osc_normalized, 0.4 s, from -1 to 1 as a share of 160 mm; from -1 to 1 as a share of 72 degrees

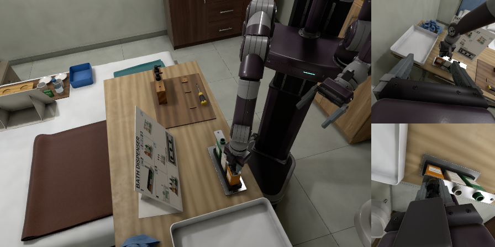R 526 -43 159, 0 -1 -100, -24 -97 0, 31. L 371 139 424, 75 -37 -55, -44 -90 0, 94. Base. Camera 1046 122 1062, -52 -39 -76, -54 84 -7

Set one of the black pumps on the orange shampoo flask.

[-0.001, -0.007, -0.002, 0.008, 0.001, -0.646, 1.00, 0.000, 0.000, 0.000, 0.000, 0.000, 0.000, -1.00, 0.000, 0.000, 0.000]
